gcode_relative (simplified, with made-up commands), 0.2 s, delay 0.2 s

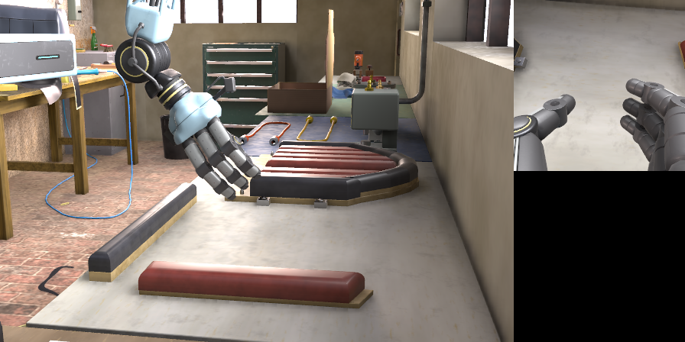R 513 258 122, 64 15 -75, 24 -97 0, 68, tips 0 -47 176, 30 45 178, 0 45 178, -30 44 178. Camera 1007 -845 394, -38 90 -22, 92 39 0

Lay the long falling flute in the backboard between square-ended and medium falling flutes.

G91 G1 X14.8 Y-47.7 Z-3.6 A-2.0 B6.6 C-0.5 S68.4
